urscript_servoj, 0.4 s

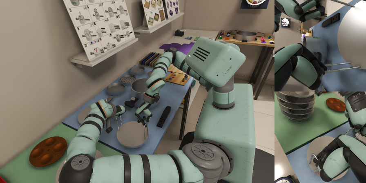R joints 108 49 -76 127 -116 71 -108, 364 47 133, -43 25 -87, 86 42 -30, 0, tips 17 37 68, 14 40 105, 5 37 63. L joints 104 67 -86 109 -64 38 91, 522 50 133, 47 -28 -84, 43 90 -5, 0, tips 18 -37 67, 14 -41 105, 5 -37 63. Torso joints 165. Base. Camera 115 512 685, 43 -71 -56, -87 -49 -5
servoj([1.8880, 0.8554, -1.3266, 2.2096, -2.0194, 1.2305, -1.8926]) # right
rq_move(255) # right
set_thumb([0.017, 0.037, 0.068]) # right
set_index([0.014, 0.040, 0.105]) # right
set_middle([0.005, 0.037, 0.063]) # right
servoj([1.8179, 1.1685, -1.5058, 1.9036, -1.1089, 0.6711, 1.5810]) # left
rq_move(255) # left
set_thumb([0.018, -0.037, 0.067]) # left
set_index([0.014, -0.041, 0.105]) # left
set_middle([0.005, -0.037, 0.063]) # left
set_torso([0.165])
set_base([0.000, 0.000, 0.0000])

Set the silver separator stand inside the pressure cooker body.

servoj([1.9299, 0.8722, -1.2878, 2.1951, -1.9484, 1.2613, -1.9300]) # right
set_thumb([0.018, 0.038, 0.068]) # right
set_index([0.014, 0.039, 0.104]) # right
set_middle([0.005, 0.036, 0.063]) # right
servoj([1.8589, 1.1795, -1.4845, 1.8941, -1.0951, 0.7229, 1.5846]) # left
set_thumb([0.018, -0.038, 0.068]) # left
set_index([0.015, -0.038, 0.104]) # left
